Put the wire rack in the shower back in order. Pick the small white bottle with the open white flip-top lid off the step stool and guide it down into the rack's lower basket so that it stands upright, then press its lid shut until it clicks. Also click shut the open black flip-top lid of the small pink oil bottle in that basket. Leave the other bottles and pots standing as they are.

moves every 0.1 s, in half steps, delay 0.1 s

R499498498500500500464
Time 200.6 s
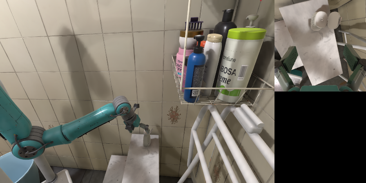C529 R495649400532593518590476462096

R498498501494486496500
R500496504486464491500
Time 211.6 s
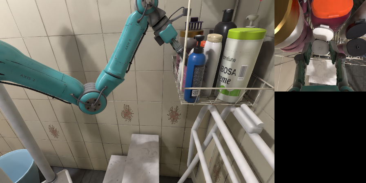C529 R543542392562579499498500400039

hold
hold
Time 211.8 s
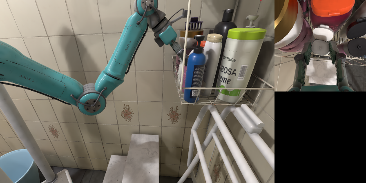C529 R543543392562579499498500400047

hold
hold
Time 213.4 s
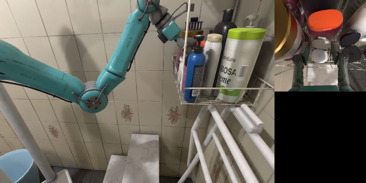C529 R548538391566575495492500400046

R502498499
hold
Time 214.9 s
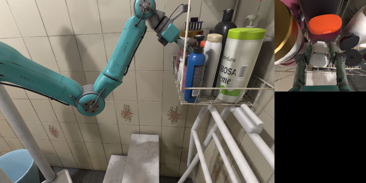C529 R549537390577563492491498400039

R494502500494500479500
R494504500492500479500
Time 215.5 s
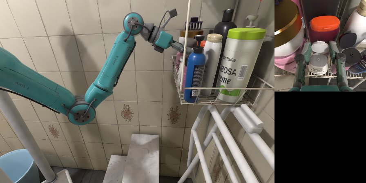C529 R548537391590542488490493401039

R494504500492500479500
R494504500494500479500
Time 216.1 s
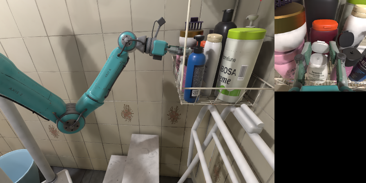C529 R546538391598516485487489401039

R494506500494500483500
R493506498494500485500
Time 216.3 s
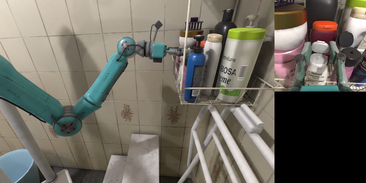C529 R546538391599508485486488402039

R494504500496500491500
R496504500496500495500
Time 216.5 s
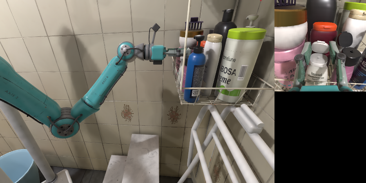C529 R546538391599501485485487402039

hold
hold
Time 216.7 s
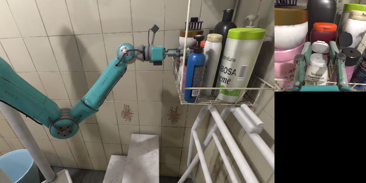C529 R545538392599499485485486402039

R497500499499500503510
R497498499498500501508
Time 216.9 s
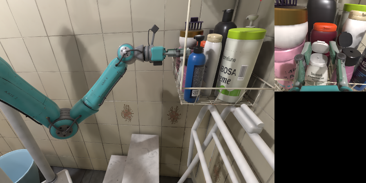C529 R545538392599499485485486402039

hold
hold
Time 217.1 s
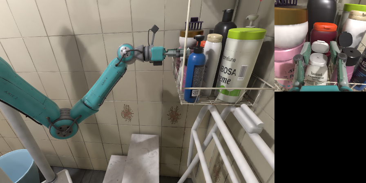C529 R545539392599499485485486402048

hold
hold
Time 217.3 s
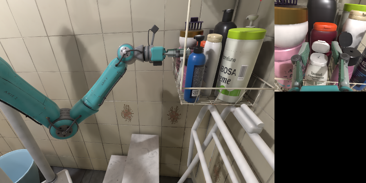C529 R545538392599499485485486402047

hold
hold
R493490498504502505500
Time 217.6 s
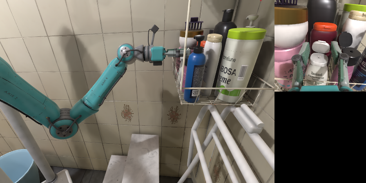C529 R545538392599499485485486402047

R487482501506502510500
R482476503508502514500
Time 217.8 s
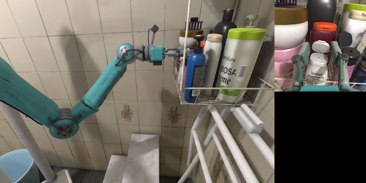C529 R545537392599502484485487402047

R481476501509504518460
R485474501511506522460
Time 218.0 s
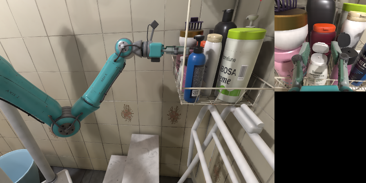C529 R543536392598507484485488402047

R491476499511506524460
R497476499512506525500
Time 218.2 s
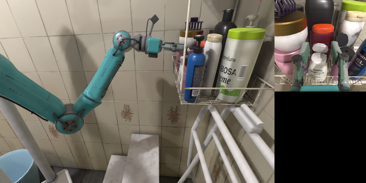C529 R541533392597517482483492402047

R504478499512504525500
R509482496512504525460
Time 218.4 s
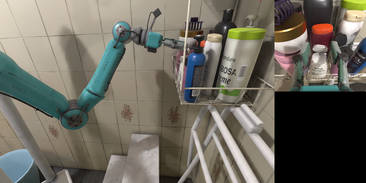C529 R541531392595525481482494402041

R515488494511506524500
R519492495510506520500
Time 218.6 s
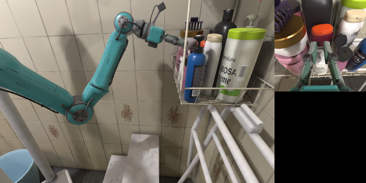C529 R543529392592535481481496402006

R521496494507504519500
R519500495506502515500
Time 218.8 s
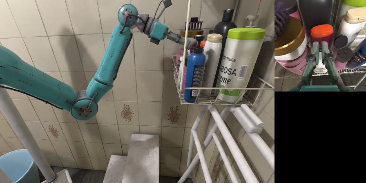C529 R546529391588544480479499402000

R515504494505502509500
R505508496
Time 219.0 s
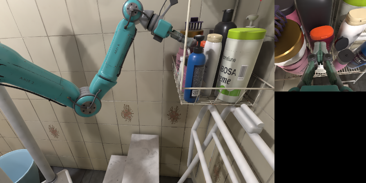C529 R547529391585548481478499402000

R494510500501500502500
R482512505
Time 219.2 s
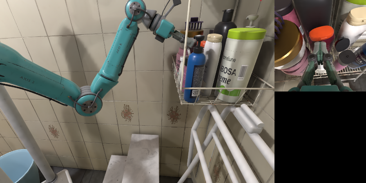C529 R548530391585550481478500403000

R476510505
R474512506
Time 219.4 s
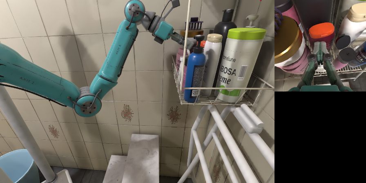C529 R547531391584550481478500403000

R476514505
R482514503
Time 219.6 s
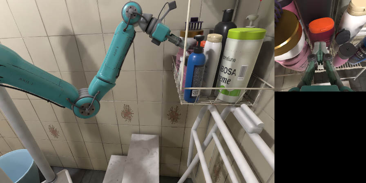C529 R544533392584550481478500403000

R488512502
R494514500
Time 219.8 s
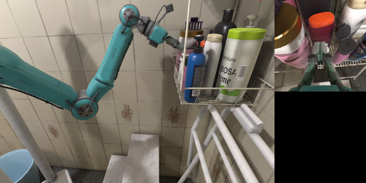C529 R542535392584550481478500403000

R497516499
R499518498
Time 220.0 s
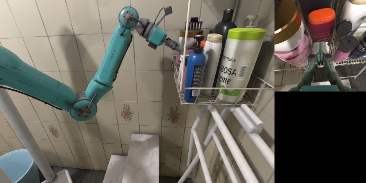C529 R542536393585550481478501403000

R499522498
hold
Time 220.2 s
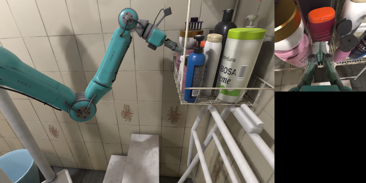C529 R541537393585549481478501403000

hold
R501504497
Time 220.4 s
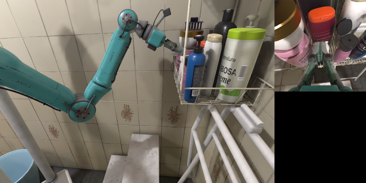C529 R541537393585548481478501403000

R499490498500500506540
R498470494500500504540
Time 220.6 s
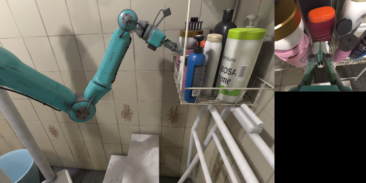C529 R541537393585550481478500403000

R496454489500498506540
R496460474504494516540
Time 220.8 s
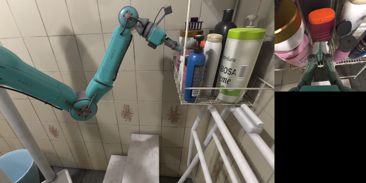C529 R541535392584550481478500403000

R498476456505490524536
R501488448504488528500
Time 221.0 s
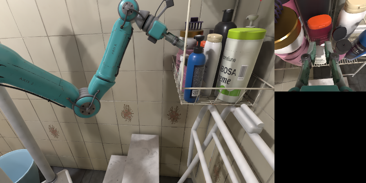C529 R541530390582555483480500402029

R501494448504488528500
R506496455505488524500
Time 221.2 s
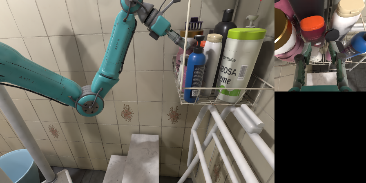C529 R541529384576564488484500401040

R512496463503492520500
R517496478502496512500
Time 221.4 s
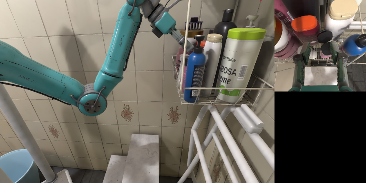C529 R542529379570571492489500401046

R520498490
R511498496
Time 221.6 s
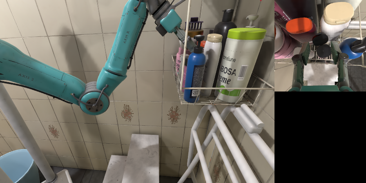C529 R544529377567574494490500400046

R502496499
hold
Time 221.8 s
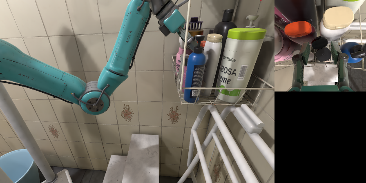C529 R546529376566575494490501400046

hold
R497498499
hold
R502502499
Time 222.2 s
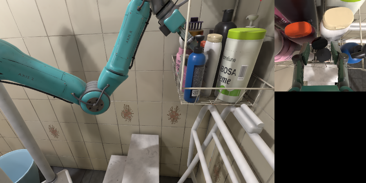C529 R546529376567574494490501400046

R509510501
R513514499
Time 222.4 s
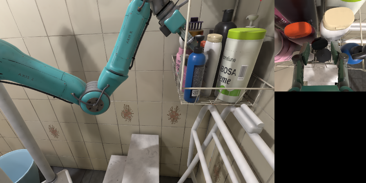C529 R547530376567574494490501400046

R512512498
R508508499
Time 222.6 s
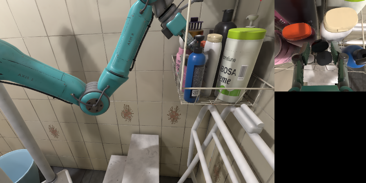C529 R549532376567574494490501400046

hold
hold
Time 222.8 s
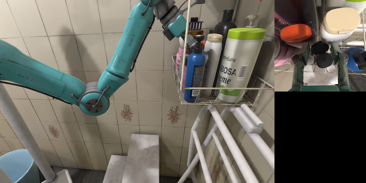C529 R550533376567574494490501400046

R497498499498500501483
hold
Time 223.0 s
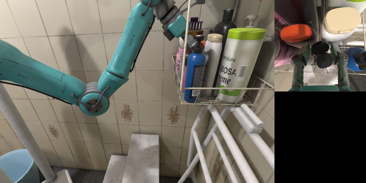C529 R550533376566575494490500400046

hold
hold
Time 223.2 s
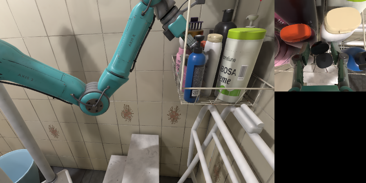C529 R550533376566575493490500400041

hold
hold
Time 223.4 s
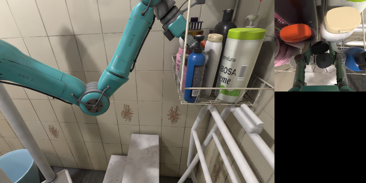C529 R550533376566575493490500400039

R498498501501500497500
R497498499502500495500
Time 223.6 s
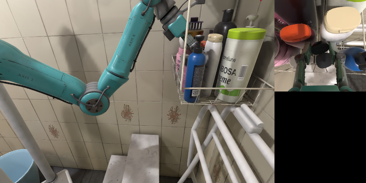C529 R550533376567574493490500400038

R496500500503500490500
R496500500503500486500
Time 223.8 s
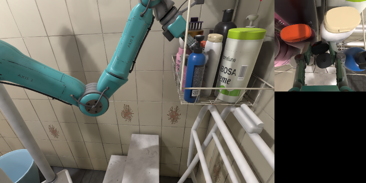C529 R550533376568573494490501400038

R494500500502500484500
R493502498504500481500
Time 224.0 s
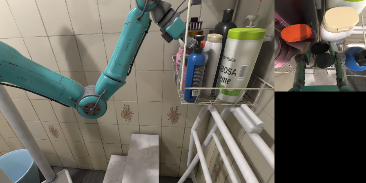C529 R549533376574567495490503400038

R493502498505500479500
R493502498504500477500
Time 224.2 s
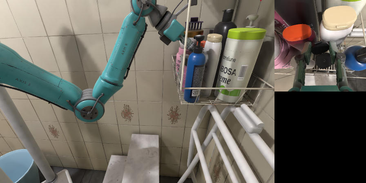C529 R549533376578562496491505401038

R493502498505500479500
R493502498505500479500
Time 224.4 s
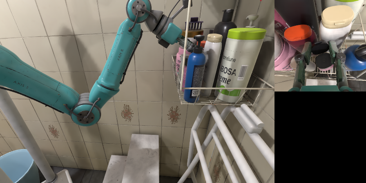C529 R548533376585553497491508401038

R493502498505500479500
R493504498505500479500
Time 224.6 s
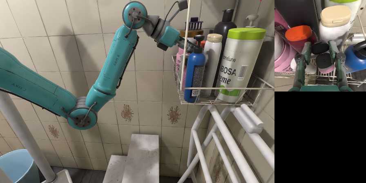C529 R548533376588548498492510401038

R493504498505500479500
R492504497505500479500
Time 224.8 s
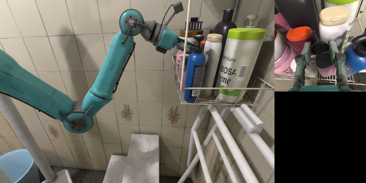C529 R547533376592540498493512401038

R492504497505500481500
R493504498504500481500
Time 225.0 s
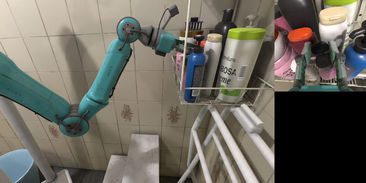C529 R547533375595531499494515401038

R493504498503500480500
R493506498505500479500
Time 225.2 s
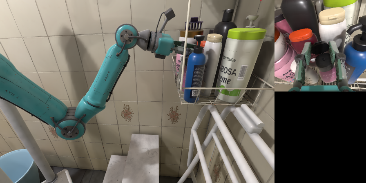C529 R546533375597524499496516401038

R493506498505500481500
R493506498504500483500
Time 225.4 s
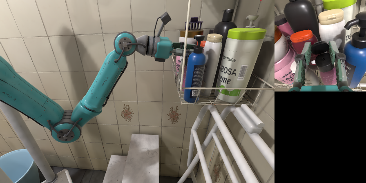C529 R546533375599513500498519402038

R493506498503500486500
R495506498503500490500
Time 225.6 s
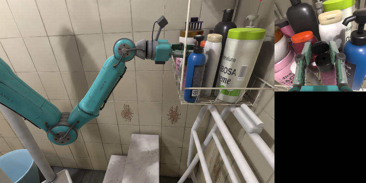C529 R545533375600507500499520402038

R495506498502500495500
R497506499501500497500
